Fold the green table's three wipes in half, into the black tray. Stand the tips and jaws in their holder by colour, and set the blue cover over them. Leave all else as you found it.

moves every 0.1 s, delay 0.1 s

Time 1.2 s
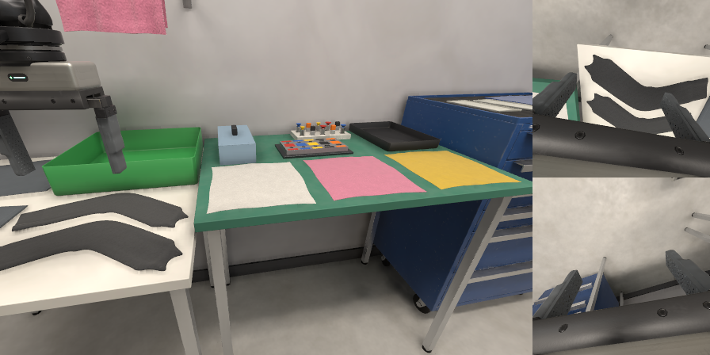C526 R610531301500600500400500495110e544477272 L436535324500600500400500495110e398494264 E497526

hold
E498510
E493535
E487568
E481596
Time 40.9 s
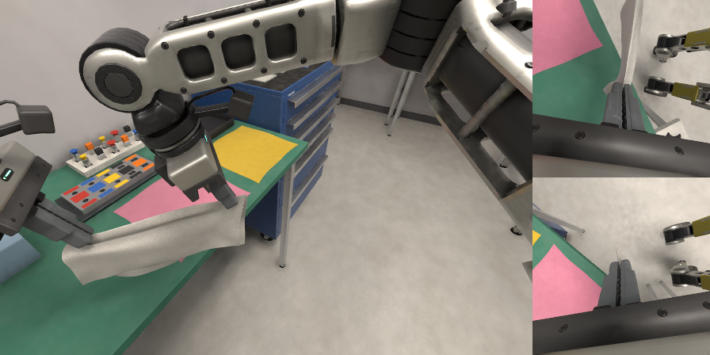C540 R486570317535593513534500406002e539508319 L439570300536593513534500406002e382503234 E480540

B501500483
B501500483
B501500482
B501500482
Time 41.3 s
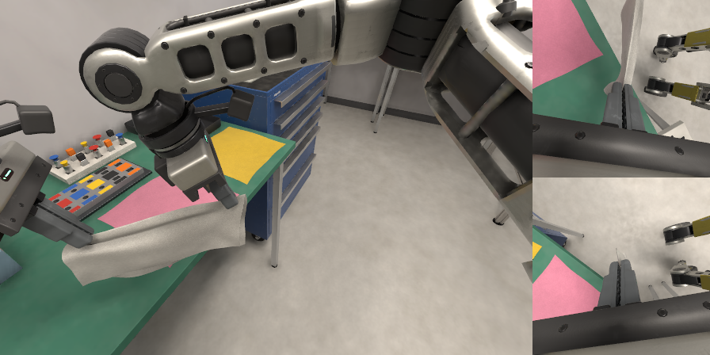C540 R486570317535593513534500406002e538508319 L440570300536593513534500406002e382503233 E480540

B501500483
B501500484
B501500484
B501500485
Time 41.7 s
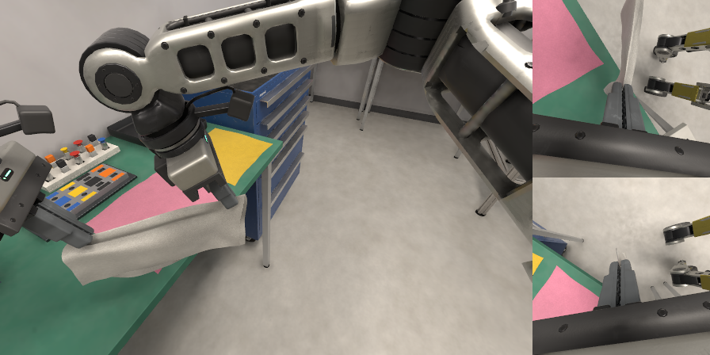C540 R486570317535593513534500406002e538508319 L439570300536593513534500406002e382503233 E480540

B500500486
B500500486
B501500487
B501500489
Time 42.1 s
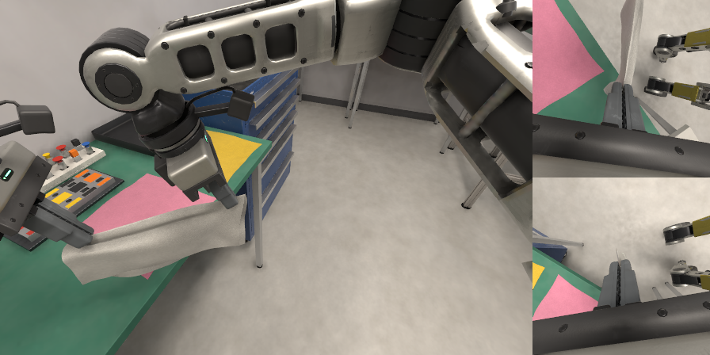C540 R486570317535593513534500406002e538508319 L439570300536593513534500406002e382503234 E480540

B501500490
B500500491
B500500492
B500500494
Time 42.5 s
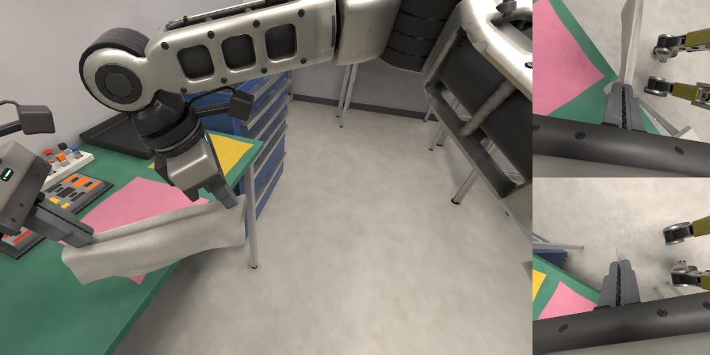C540 R486570317535593513534500406002e538508319 L439570300536593513534500406002e382503233 E480540

B501500495
hold
B500500498
hold
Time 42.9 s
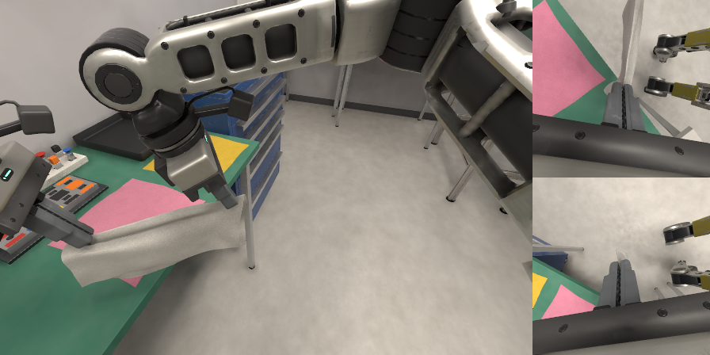C540 R486570317535593512534500406002e538508319 L439570300536593513534500406002e382503233 E480540

hold
hold
hold
R500500500 L500500500
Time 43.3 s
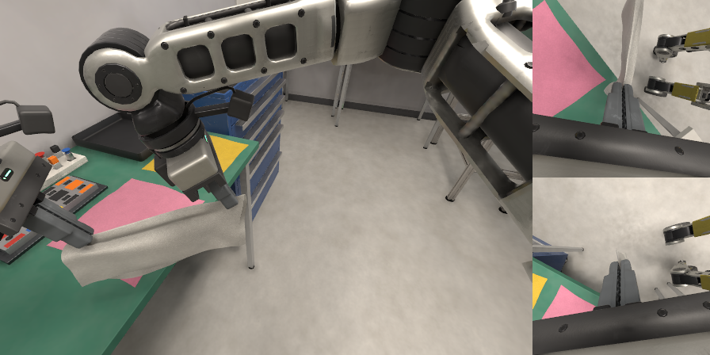C540 R486570317535593513534500406002e538508319 L440570300536593513534500406002e382503233 E480540

hold
hold
hold
hold
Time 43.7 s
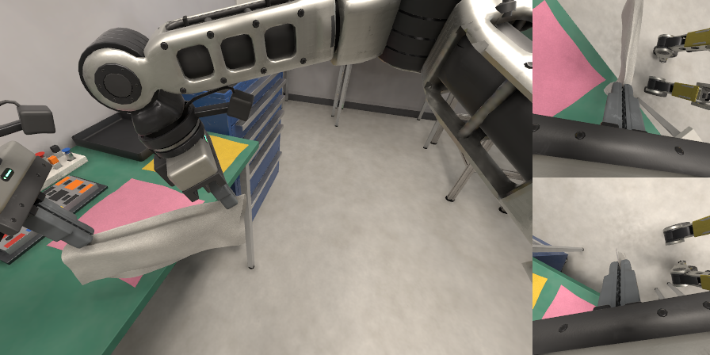C540 R486570317535593513534500406002e538508319 L440570300536593513534500406002e382503234 E480540

hold
hold
hold
hold
R500500500 L500500500
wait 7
B500500499
B500500492
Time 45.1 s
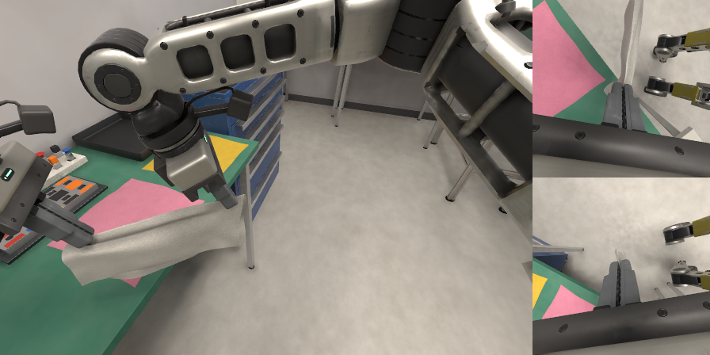C540 R486570317535593513534500406002e538508319 L440570300536593513534500406002e382503234 E480540

B500500478
B500500462
L501500501 B500500449
R502500501 B500500439
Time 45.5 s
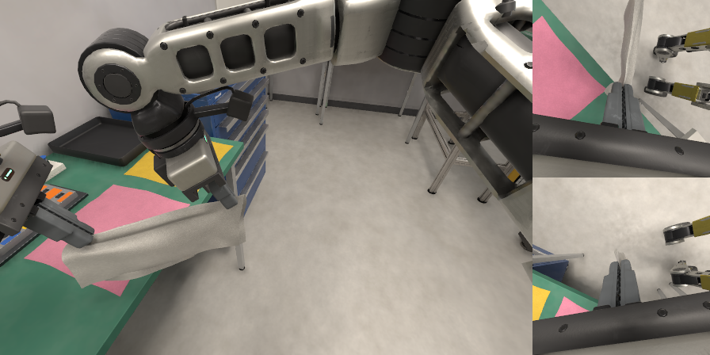C540 R486570317535593513534500406002e538508319 L440570300536593513534500406002e382503234 E480540

B500500433
R501500500 B500500430
L500500500 B500500432
B500500437
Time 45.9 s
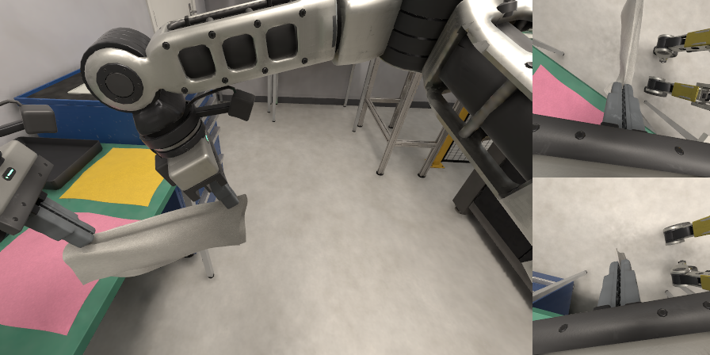C540 R487570317535593513534500406002e536508320 L440570300536593513534500406002e382503231 E480540

B500500445
B500500457
B500500471
R499500500 L499500499 B500500487
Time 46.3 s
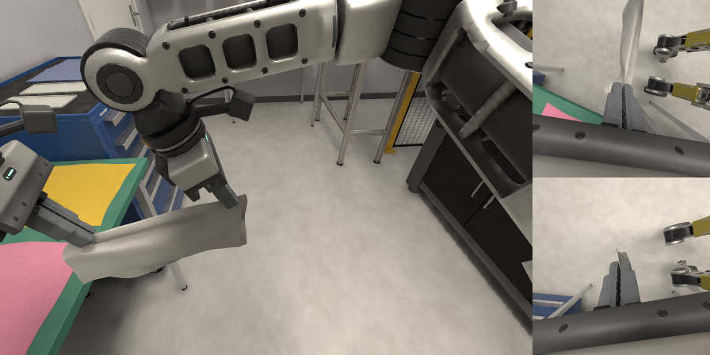C540 R487570317535593512534500406002e538508319 L440570300535593513534500406002e382503234 E480540

B504500498
R499500499 L498500499 B512500501
B522500501
B532500500
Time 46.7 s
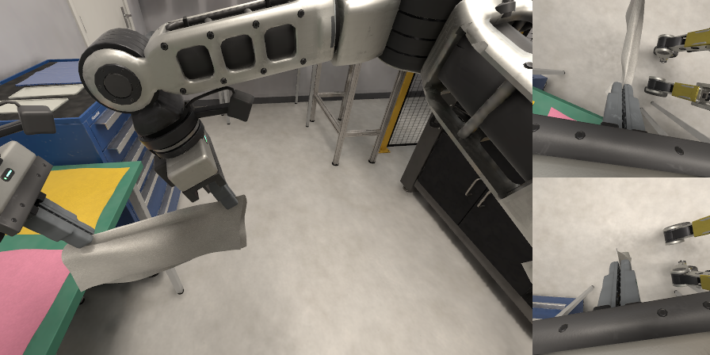C540 R486570317535593513534500406002e538508319 L439570300535593513534500406002e383504233 E480540

B542500500
B550500500
B556500500
B560500500
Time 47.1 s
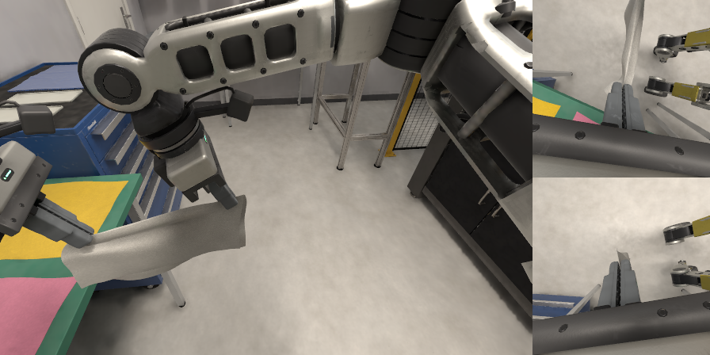C540 R486570317535593513534500406002e538508319 L439570300536593513534500406002e382503234 E480540

L500500500 B564500500
B566500501
B567500501
B566500500
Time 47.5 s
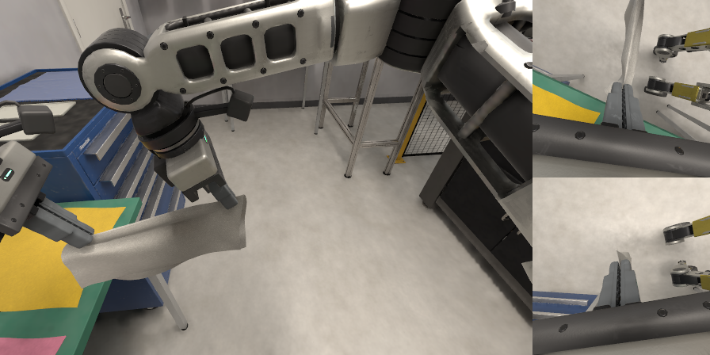C540 R486570317535593513534500406002e538508319 L440570300536593513534500406002e382503234 E480540

B564500500
B560500500
B555500501
B548500501
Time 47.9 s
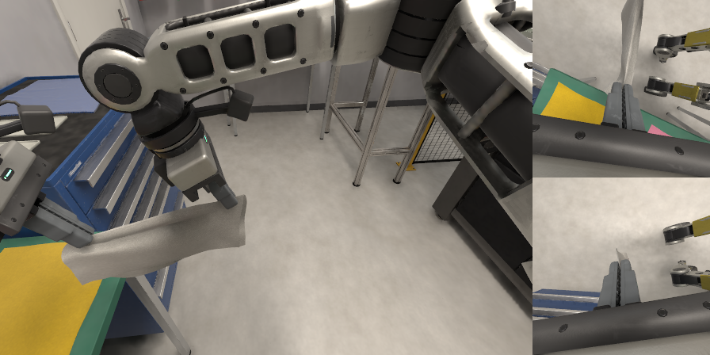C540 R486570317535593512534500406002e538508319 L440570300536593513534500406002e382503233 E480540

B540500500
B532500500
B522500500
B512500500
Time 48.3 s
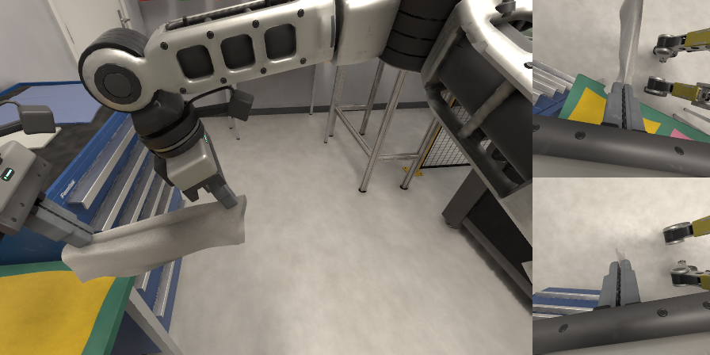C540 R486570317535593512534500406002e538508318 L440570300536593513534500406002e383503232 E480540

B504500501
B501500506
B502500514
B504500522
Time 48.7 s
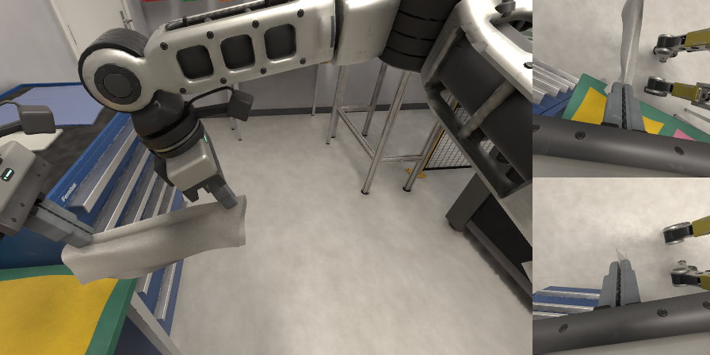C540 R486570317535593513534500406002e538508319 L440570300535593513534500406002e382503234 E480540

R499500501 B506500529
B508500536
B509500542
L499500500 B510501549
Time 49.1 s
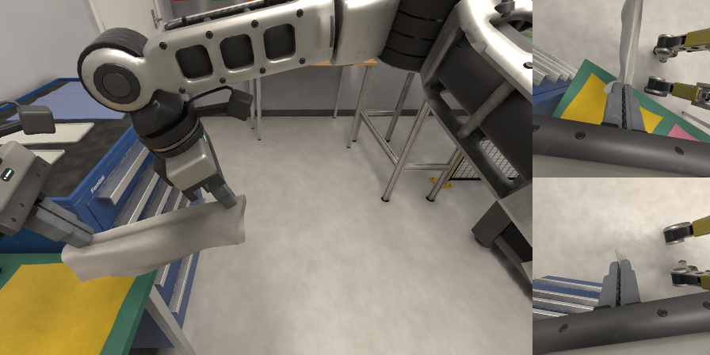C540 R486570317535593513534500406002e539508318 L440570300535593513534500406002e383503235 E480540

L499500499 B512501555
B513501560
B513501565
R500500500 B514501570
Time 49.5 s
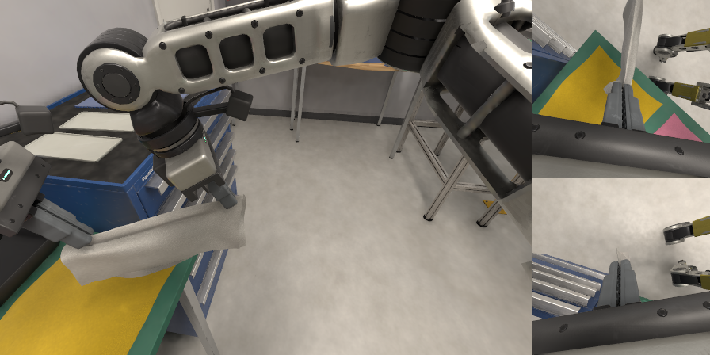C540 R486570317535593512534500406002e538508319 L439570300536593513534500406002e382504233 E480540

B515501574
B515501577
B516501579
R500500499 B516501581
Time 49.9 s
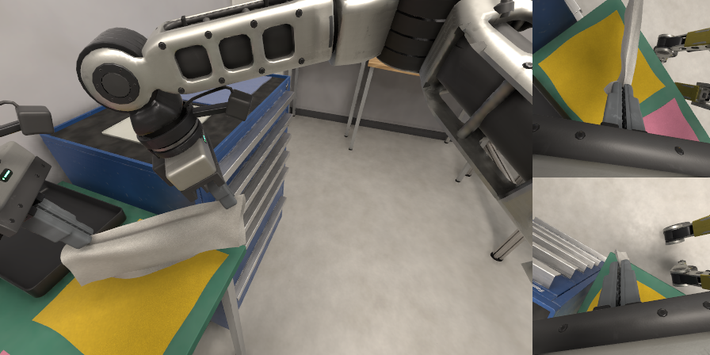C540 R486570317535593512534500406002e538508319 L439570300536593513534500406002e382504233 E480540

B516501582
B517501583
B517501583
B516501582
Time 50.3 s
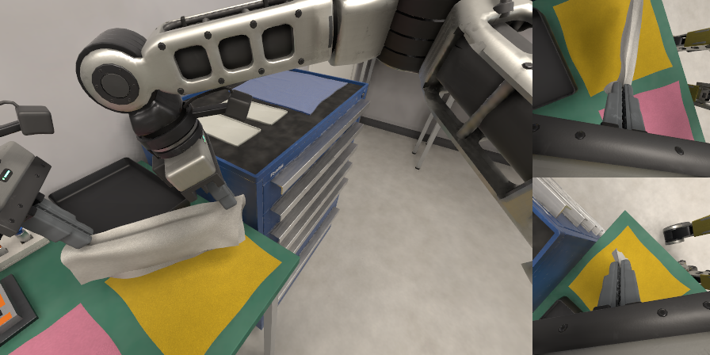C540 R486570317535593512534500406002e541508317 L439570300536593513534500406002e383504236 E480540

B516502579
B516501577
B515501574
B514501571
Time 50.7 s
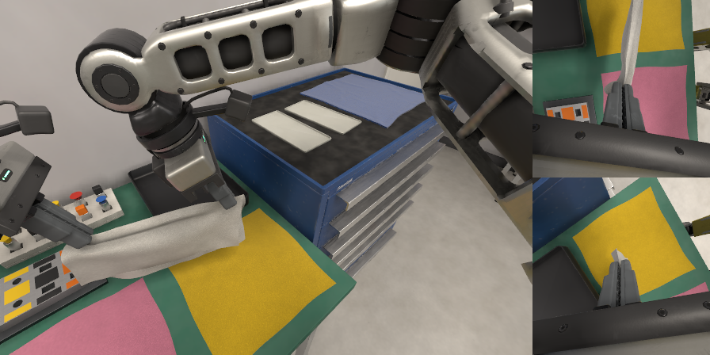C540 R486570317535593512534500406002e537508319 L439570300536593513534500406002e382504233 E480540

B513501566
B512501561
B511500556
B510500550
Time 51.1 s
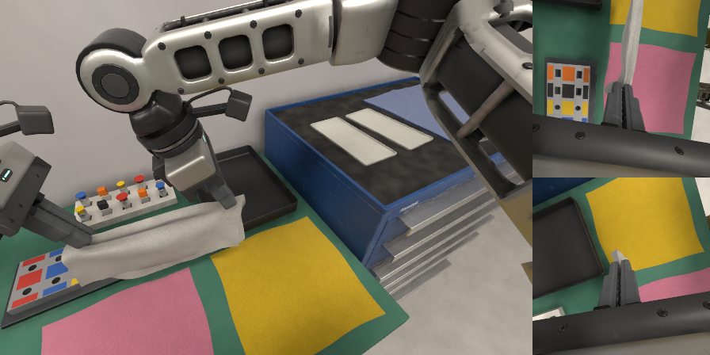C540 R486570317535593512534500406002e540508318 L439570300536593513534500406002e383504235 E480540

B509500544
R501500500 B508501537
B506500530
B505500523
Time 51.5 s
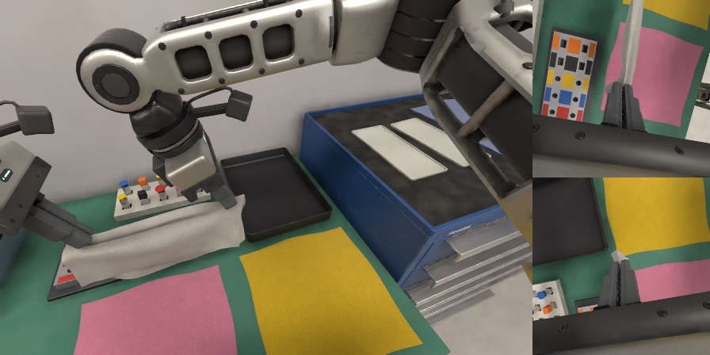C540 R486570317535593512534500406002e538508319 L439570300536593513534500406002e382504233 E480540

L501500500 B503500515
R501500501 L501500501 B502500507
hold
hold
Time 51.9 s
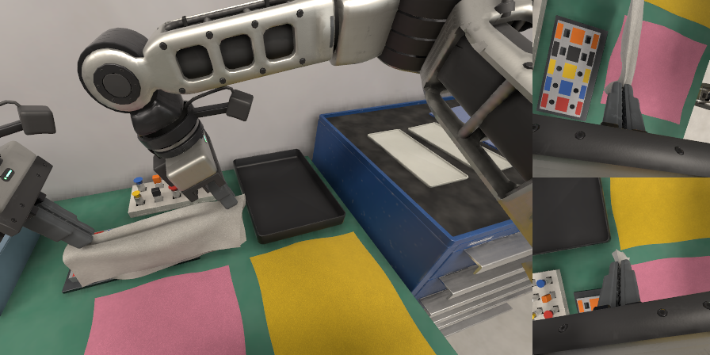C540 R486570317535593513534500406002e538508319 L440570300536593513534500406002e382504234 E480540

hold
hold
L500500500
hold
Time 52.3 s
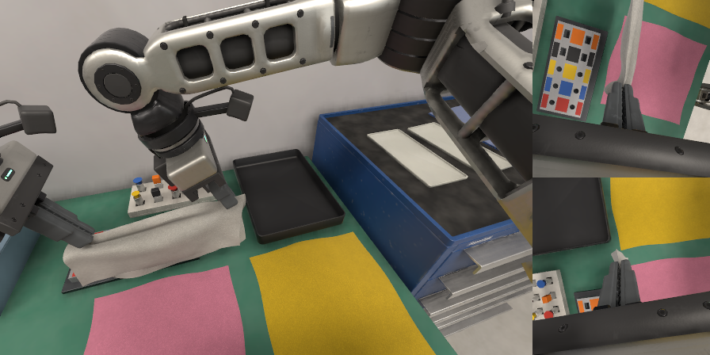C540 R486570317535593513534500406002e538508319 L440570300536593513534500406002e382503234 E480540

hold
hold
hold
hold
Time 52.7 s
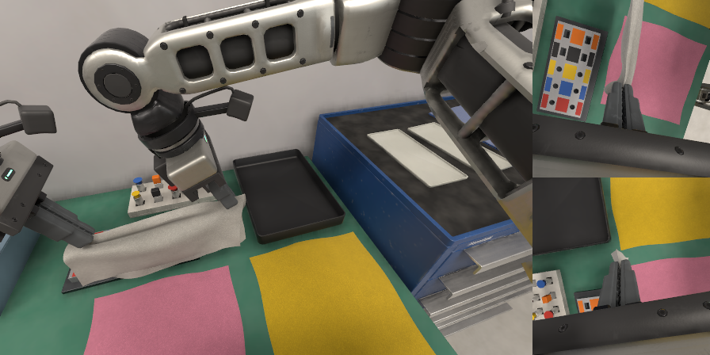C540 R486570317535593513534500406002e538508319 L440570300536593513534500406002e382503234 E480540

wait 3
Le497507500
Le493517501
Le491522501
Le492523501
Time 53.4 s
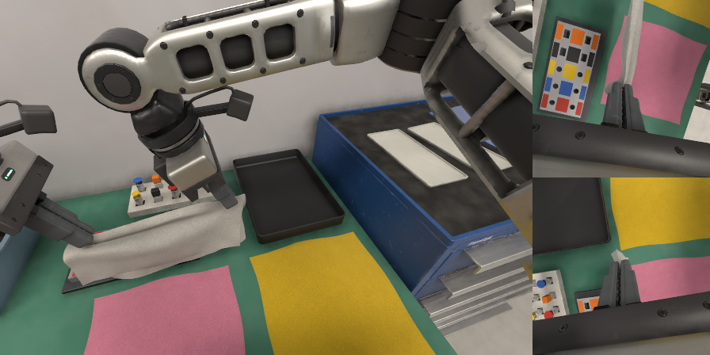C540 R486570317535593513534500406002e538508319 L440570300535593513534500406002e381507234 E480540

Le494523502
Le495523503
Le495522502
Le496522502
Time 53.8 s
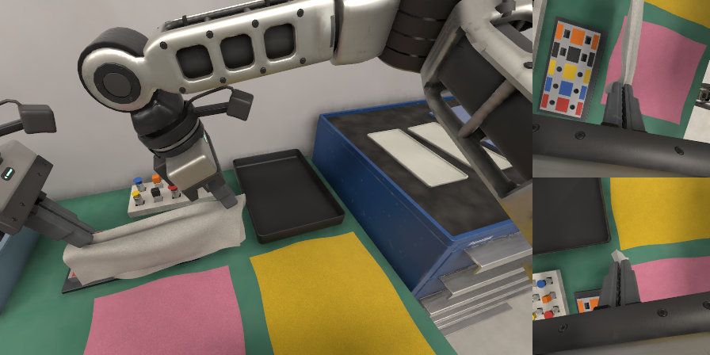C540 R486570317535593513534500406002e538508319 L440570300535593513534500406002e378517235 E480540

Le498522504
Le498521503
R500500501 L500500500e499519503
R501500503500499500500 L502500501500499500500e501514505
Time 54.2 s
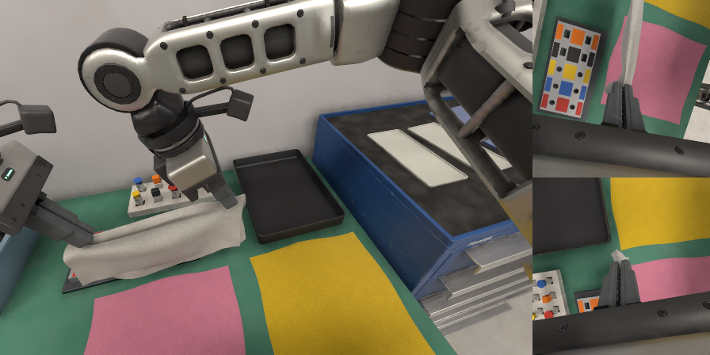C540 R486570317535593513534500406002e538508319 L440570300536593513534500406002e377527236 E480540

R503500507500497500500 L505500502499497500500e501507505
R506499514500494500500 L509499505499494499500
R508499520500492500500 L513499507498492499500
R510499524500490500500 L516499508497490499500
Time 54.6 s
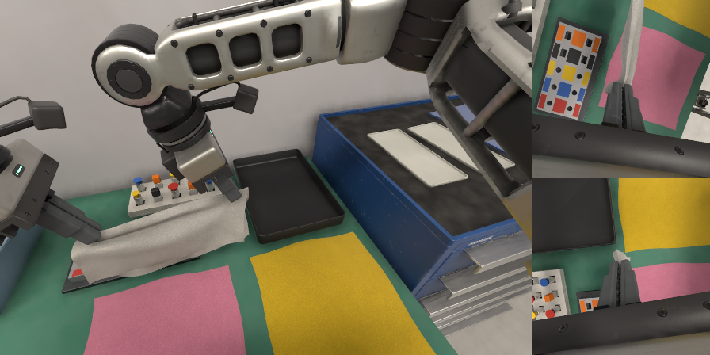C540 R488570323534593515541500409002e541509320 L443570302535592514542498409002e378530240 E480540

R511499527500489500500 L518499509497489499500
R511499527501488499500 L520499510498489499500
R511500527501488499500 L520499511498489499500
R511500527500489500500 L521500511497488498500
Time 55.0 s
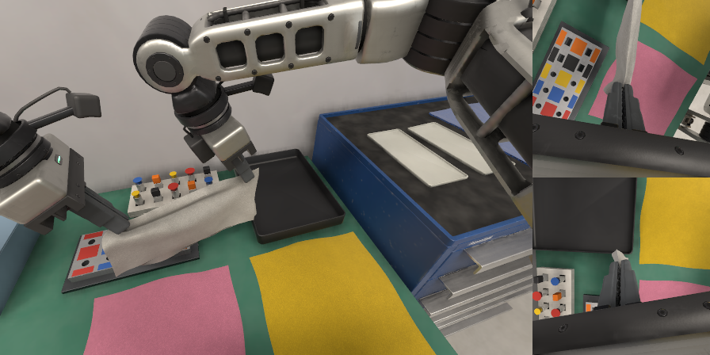C540 R493569335531593521557500418002e548510321 L452569307535592516556494418002e382528248 E480540

R511500527500489500500 L523500511497488498500
R512500527500489500500e515499500 L524500511497489498500
R512500527501489500500 L524499512497489497500
R511499526501489500500 L524500512497489497500
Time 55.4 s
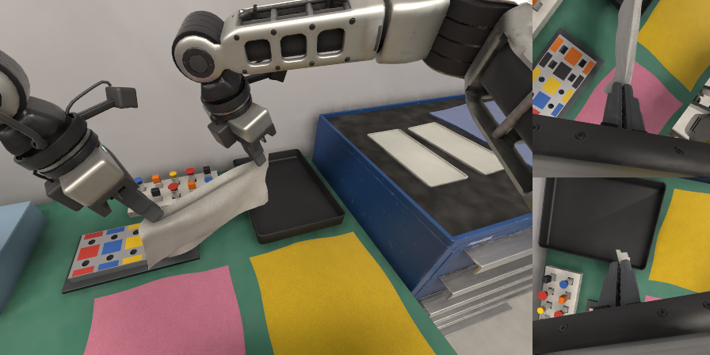C540 R497570345527593525568499427002e553510321 L461570311535592518568488427002e386528254 E480540

R511500526500488500500 L524501512498489498500
R510500526500489500500 L525500512498489497500
R510500525501489500500 L525500512497489496500
R510501524501489500500 L525501513497489496500
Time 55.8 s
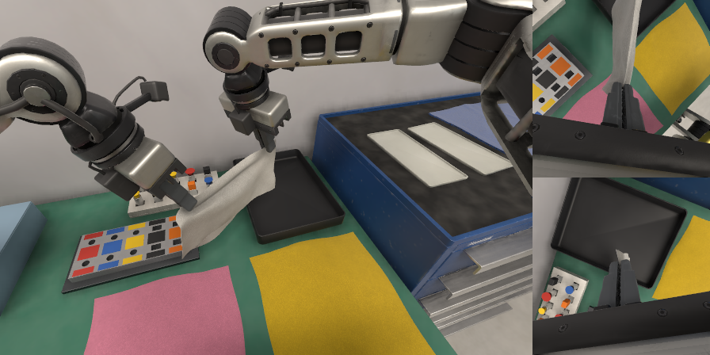C540 R502570356523593529580500440002e558512321 L472570316536591520578482440002e393527263 E480540

R510501524500489500500 L526501513498489497500
R509501524500489500500 L525501513498489497500
R508501523501489500500 L525501514498489496500
R508501523501489500500 L525501514498489495500
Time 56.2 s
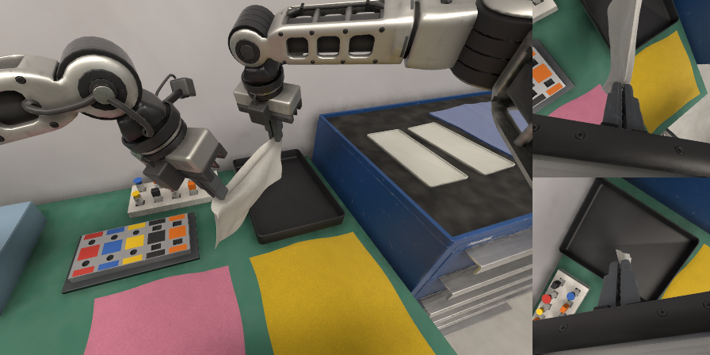C540 R507570368517593533590500456002e564514321 L484570323537590524587475457002e403526272 E480540

R507501522501489500500 L524501514498489495500e518498512
R506501521501489500500 L524502514498489495500
R506501521501490500500 L524502514498489495500
R506502521501490500500e502501500 L524502514498489495500
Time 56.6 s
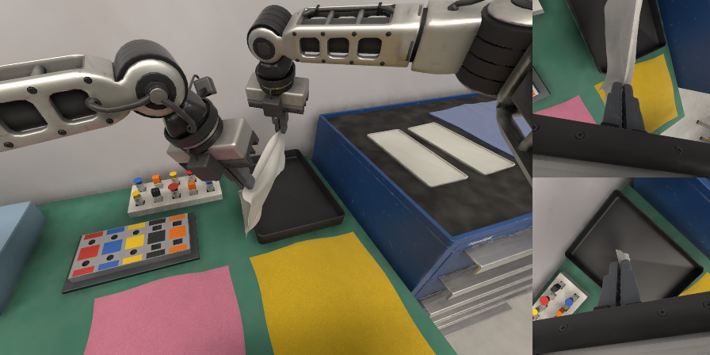C540 R509571378511593536596500471002e566516322 L495571330540588528591468473002e412526277 E480540

R506502520502489500500 L524502515499490495500
R506501519502489500500 L524503515499490495500
R506502520501489500500 L525503516499489495500
R506503520501489500500 L525503517500489495500
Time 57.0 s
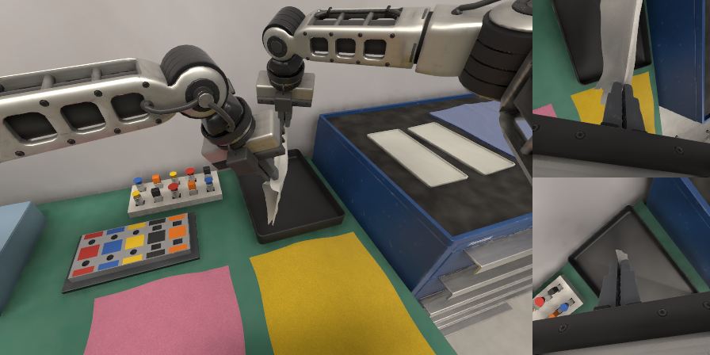C540 R512572386505592539599500487002e567518322 L506572337541585533591461488002e421527282 E480540

R506503519501489500500 L526503517500489496500
R506503518501489500500 L526503517500489495500
R506504518501489500500 L525503517500489495500
R506504517501489500500 L525504516500489495500
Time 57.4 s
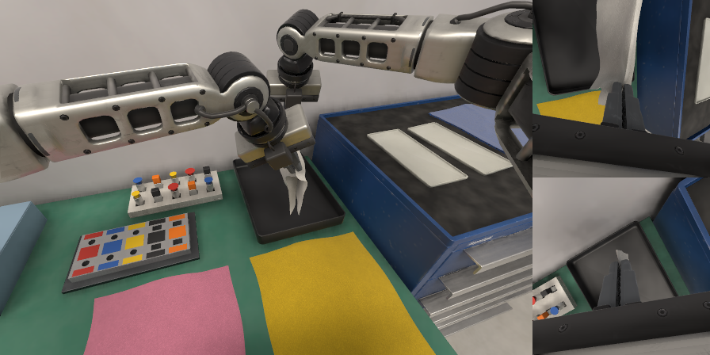C540 R515573394498592540600500504002e567521322 L517573344541582540589454504002e433528285 E480540

R505504515501489500500 L525505516500490495500
R505505514501490500500 L524505516501490495500
R504505514501490500500 L523505516501489495500
R504505511500490500500 L521505514501490495500
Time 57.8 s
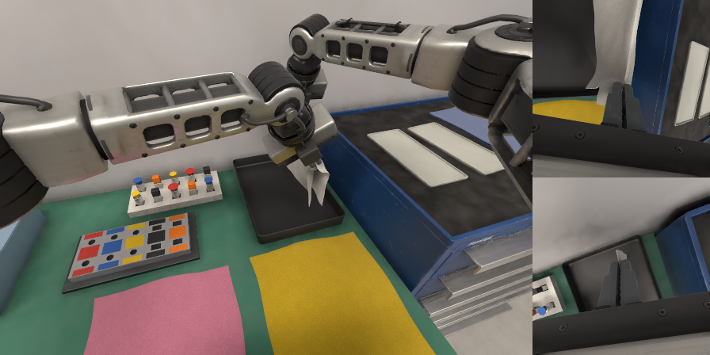C540 R517575400492592539598500520002e567524323 L527575352539579547584448518002e445531287 E480540

R503504509501492500500 L518505511501492496500
R502503506501495500500 L512504507501495497500
R501502504500497500500 L507502504500497498500
R500501502 L503501502
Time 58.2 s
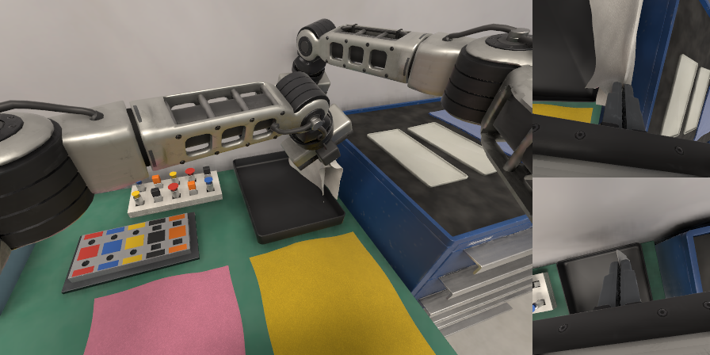C540 R518577403489592539596500529002e566526323 L532577356538577551579444525002e452532287 E480540

L502500500500500500500
hold
L500500499
hold
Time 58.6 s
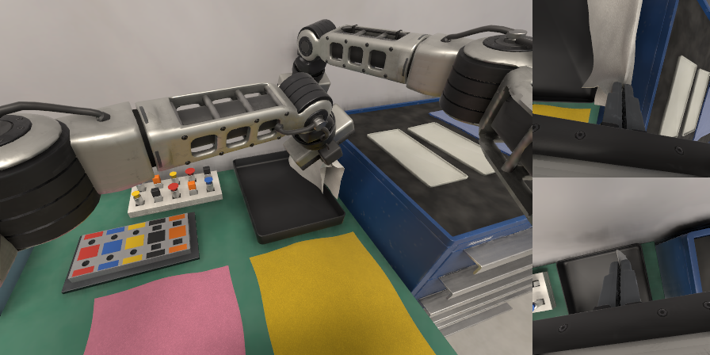C540 R518577403489592538596500529002e566526323 L533577356538577551579444525002e452532287 E480540

hold
hold
hold
hold
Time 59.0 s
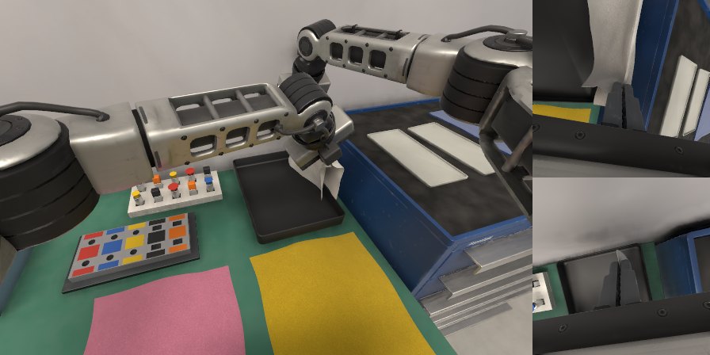C540 R518577403489592538596500529002e566526323 L533577356538577551579444524002e452532287 E480540

hold
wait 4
R500502501 L500502500
R499504501 L500505501
R499508502 L500509501
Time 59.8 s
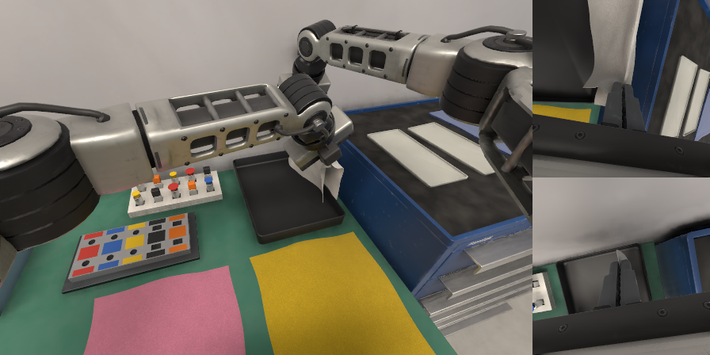C540 R518577404489592538596500529002e566526323 L533577356538577551579444524002e452532287 E480540

R499512503 L500511502500500499500
R499515503 L500514502
R499515502 L499515501500500499500
R498514501 L498514500
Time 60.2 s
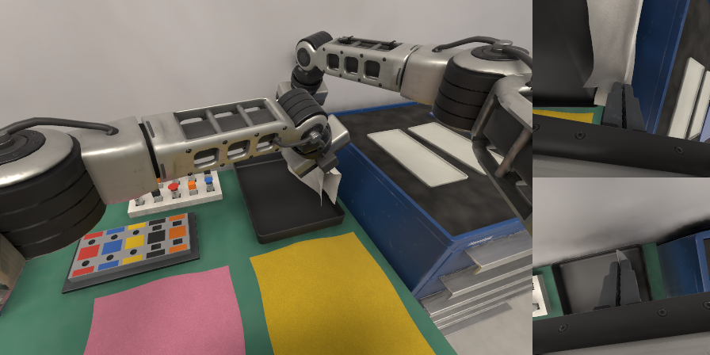C540 R518584404489592538596500529002e565529324 L533583357539576552579443524002e452536287 E480540

R497513500e498502500 L497513499
R493512498501499500500 L493512498499500501500
R489511497501499499500 L489511496499501502500
R487510496 L488510495499501503500
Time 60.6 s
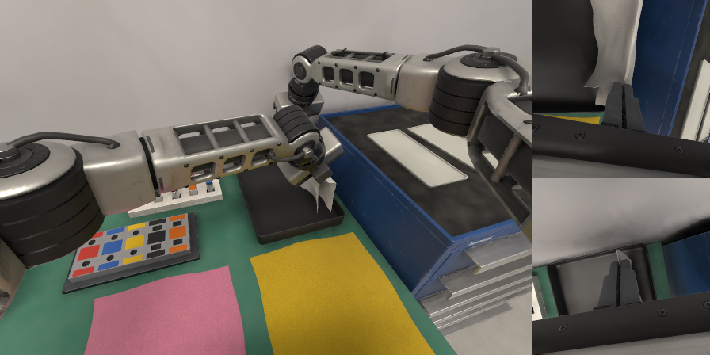C540 R516589404488591539595499530002e564530324 L530588356538577551579444525002e451538287 E480540

R487509497501500498500 L487510496499500503500
R487509496 L487509495499500502500
R487508496501500498500 L487508495499500502500
R486507496 L487508496499500503500
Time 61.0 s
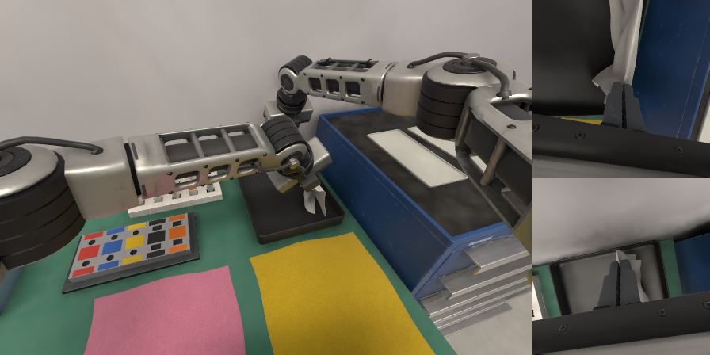C540 R509593402491591540595496530002e559532325 L524593354535579550581448525002e445539287 E480540

R487508497501500499500 L487508496499500503500
R489510497501500498500 L488509496499500502500
R488510497 L489510496499500502500
R489510497501500499500 L489510496499500502500
